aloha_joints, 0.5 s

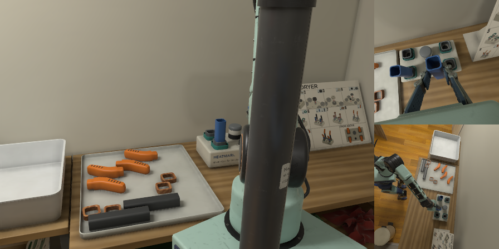R joints 41 35 -11 92 38 31 -64, 510 -460 206, 46 -19 -87, -27 -96 7, 35. Torso joints 419. Base. Camera -317 415 608, 77 -52 -35, -56 -83 1
[0.718, 0.617, -0.194, 1.598, 0.672, 0.549, -1.109, 0.25, 0.419, 0.000, 0.000, 0.000]

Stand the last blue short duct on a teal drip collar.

[1.082, 0.715, 0.120, 1.550, 1.004, 0.472, -1.544, 0.00, 0.419, 0.000, 0.000, 0.000]
